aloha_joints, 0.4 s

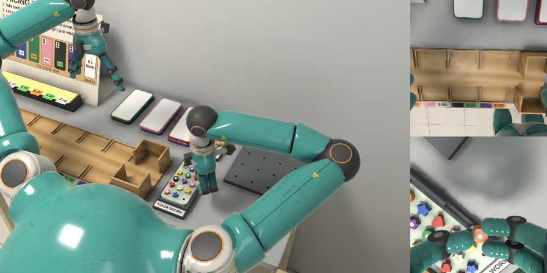R joints 133 63 -68 133 -72 90 55, 363 -81 58, 5 3 -100, -69 -72 -6, 6, tips 0 -13 129, 12 11 131, -12 10 131. L joints 159 88 -81 104 -55 115 -33, 427 266 246, 0 0 -100, 0 -100 0, 126, tips 0 75 145, 12 -74 147, -12 -74 147. Torso joints 258. Base. Camera -287 -416 928, 65 33 -69, 45 -89 0
[2.773, 1.529, -1.418, 1.808, -0.965, 2.004, -0.570, 1.00, 0.000, 0.075, 0.145, 0.012, -0.074, 0.147, -0.012, -0.074, 0.147, 2.317, 1.102, -1.196, 2.327, -1.252, 1.577, 0.959, 0.05, 0.000, -0.013, 0.129, 0.012, 0.011, 0.131, -0.012, 0.010, 0.131, 0.258, 0.000, 0.000, 0.000]

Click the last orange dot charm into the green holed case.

[2.773, 1.528, -1.418, 1.809, -0.965, 2.004, -0.570, 1.00, 0.000, 0.075, 0.145, 0.012, -0.074, 0.147, -0.012, -0.074, 0.147, 2.357, 0.952, -1.200, 2.368, -1.247, 1.542, 1.144, 0.00, 0.000, -0.010, 0.128, 0.012, 0.009, 0.129, -0.012, 0.008, 0.130, 0.258, 0.000, 0.000, 0.000]
